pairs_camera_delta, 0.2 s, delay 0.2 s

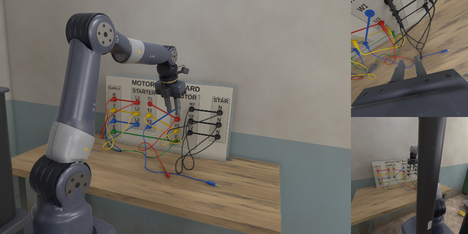R -8 -27 1106, 12 84 52, 86 18 -49, 28. Base. Camera 503, 5 -97 -25

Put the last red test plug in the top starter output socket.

position x=+4 y=+84 z=-49 rotation rx=-4.0 ry=+8.1 rz=+4.0 | base forward=+0 left=+0 turn_left=+0.0
